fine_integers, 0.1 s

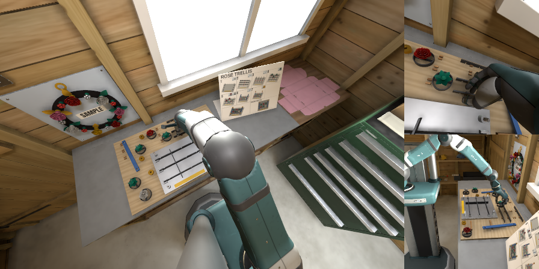R 14 631 882, -26 -16 -95, 33 91 -24, 16, tips 15 31 125, 24 62 125, 7 62 125. Base. Head 63 63. Camera -31 230 1585, 21 41 -89, 89 -45 0
1357,63084,88180,-5297,-28457,3054,1610,1510,3120,12477,2405,6235,12533,654,6224,12528,0,0,0,10988,10979

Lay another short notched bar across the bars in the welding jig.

3129,65811,88194,-2343,-30157,1475,1610,1527,3120,12482,2386,6190,12537,652,6229,12525,-27,0,-3,10983,10978
